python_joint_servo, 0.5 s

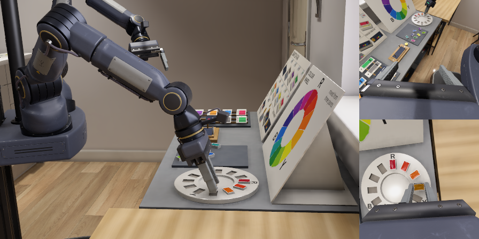R joints 64 43 30 76 139 -36 -2, 483 -612 41, 34 -13 -93, -35 -94 0, 29. L joints -10 17 -5 112 38 47 75, 429 49 234, 13 -72 -68, -99 -13 -5, 110. Torso joints 461. Camera 234 -1562 453, 18 95 -25, 98 -19 -4
right.servo_j([1.110, 0.745, 0.522, 1.320, 2.429, -0.636, -0.043])
right.gripper.move(0.029)
left.servo_j([-0.176, 0.293, -0.082, 1.955, 0.672, 0.820, 1.309])
left.gripper.move(0.110)
torso.move(0.461)

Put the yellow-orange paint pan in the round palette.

right.servo_j([1.104, 0.750, 0.513, 1.318, 2.434, -0.632, -0.044])
right.gripper.move(0.000)
left.servo_j([-0.175, 0.295, -0.082, 1.957, 0.674, 0.818, 1.306])
